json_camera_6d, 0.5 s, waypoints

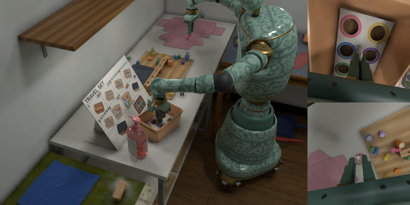R 237 -461 2021, 2 78 62, -54 53 -65, 16. L 28 86 1572, 3 77 63, -76 -39 52, 3. Base. Camera 1898, -2 -78 -63
{"right": {"position": [0.237, -0.461, 2.021], "rotation": [0.840, 0.327, -0.433, -0.543, 0.530, -0.651], "gripper": 0.016}, "left": {"position": [0.028, 0.086, 1.572], "rotation": [-0.649, 0.496, -0.576, -0.760, -0.393, 0.518], "gripper": 0.003}, "base": [0.000, 0.000, 0.000]}

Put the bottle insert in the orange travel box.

{"right": {"position": [0.237, -0.461, 2.021], "rotation": [0.840, 0.327, -0.434, -0.543, 0.530, -0.651], "gripper": 0.000}, "left": {"position": [0.029, 0.087, 1.574], "rotation": [-0.649, 0.496, -0.577, -0.760, -0.394, 0.517], "gripper": 0.000}, "base": [0.000, 0.000, 0.000]}
